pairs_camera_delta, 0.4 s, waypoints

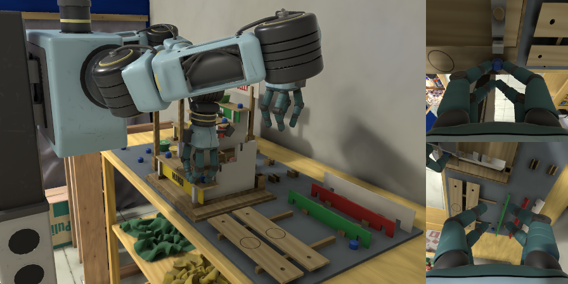R 164 -49 919, -3 95 32, 69 -21 70, 30, tips 18 -23 131, 19 23 131, -19 23 131, -19 -23 131. L -37 85 937, -10 96 28, 54 29 -79, 14, tips 19 15 131, 19 -14 131, -19 -7 131, -19 4 131. Base. Camera 477, 3 -95 -31

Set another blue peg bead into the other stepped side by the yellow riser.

R: position x=+0 y=+0 z=+0 rotation rx=-0.1 ry=+0.0 rz=+0.0 grip=-1 thumb thumb_x=+0 thumb_y=+0 thumb_z=+0 index index_x=+0 index_y=+0 index_z=+0 middle middle_x=+0 middle_y=+0 middle_z=-1 ring ring_x=+0 ring_y=-1 ring_z=+0 | L: position x=+0 y=-2 z=-2 rotation rx=+0.0 ry=-0.1 rz=+0.1 grip=+7 thumb thumb_x=+0 thumb_y=+4 thumb_z=+0 index index_x=+0 index_y=-5 index_z=+0 middle middle_x=+0 middle_y=-5 middle_z=+0 ring ring_x=+0 ring_y=+4 ring_z=+0 | base forward=+0 left=+0 turn_left=+0.0
